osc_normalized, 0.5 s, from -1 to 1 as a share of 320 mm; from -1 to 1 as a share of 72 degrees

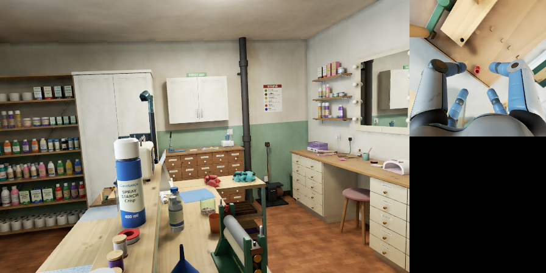R 700 207 89, 0 0 -100, -20 98 0, 71, tips 0 -45 157, 46 0 157, 0 45 158, -45 0 158. Base. Camera 2165 909 564, -99 -11 -10, -10 99 -6

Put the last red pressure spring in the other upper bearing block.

[0.002, 0.002, -0.041, 0.000, 0.000, 0.000, 0.53, 0.000, 0.049, 0.001, -0.049, 0.000, 0.000, 0.000, -0.056, 0.001, 0.052, 0.000, 0.000, 0.000, 0.000, 0.000]
